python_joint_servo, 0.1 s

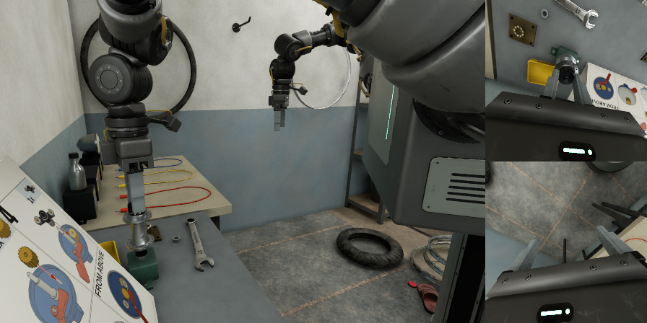R joints -19 125 14 117 -67 26 133, 396 -495 1008, 0 0 -100, 0 100 0, 110. L joints 121 18 -127 99 -59 25 -141, 541 175 950, 0 0 -100, -76 65 0, 28. Torso joints 667. Camera 231 547 1146, 28 -92 -26, -96 -29 1
right.servo_j([-0.326, 2.185, 0.248, 2.042, -1.167, 0.448, 2.315])
right.gripper.move(0.110)
left.servo_j([2.105, 0.306, -2.211, 1.735, -1.034, 0.430, -2.464])
left.gripper.move(0.028)
torso.move(0.667)

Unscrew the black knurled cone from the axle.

left.servo_j([2.104, 0.306, -2.211, 1.733, -1.033, 0.432, -2.464])
left.gripper.move(0.024)
